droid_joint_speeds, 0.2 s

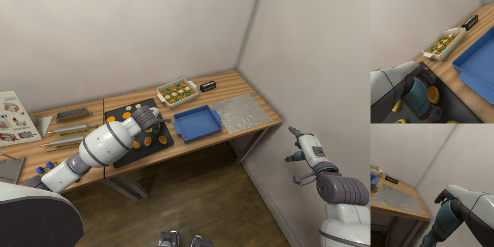R joints -15 27 19 129 26 -35 7, 516 -413 935, 56 -1 -83, 83 -2 56, 86, tips 21 -14 152, 22 130 153, 9 54 93. L joints 24 42 -33 117 8 -81 61, 592 253 836, 3 1 -100, -95 -32 -3, 69, tips 22 -13 153, 34 -102 155, 9 -103 154. Torso joints 548. Base. Head 9 53. Camera 129 11 1518, 59 9 -80, 15 -99 0

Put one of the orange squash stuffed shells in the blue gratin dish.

[0.00, 0.00, 0.00, 0.00, 0.00, 0.00, 0.00, 0.28, 0.000, 0.000, 0.000, 0.000, 0.000, 0.000, 0.000, 0.000, 0.000, -0.02, -0.01, -0.01, -0.03, -0.02, 0.04, 0.01, 0.42, 0.000, 0.000, 0.000, 0.000, 0.000, 0.000, 0.000, 0.000, 0.000, 0.000, 0.000, 0.000, 0.00, 0.00, 0.00]
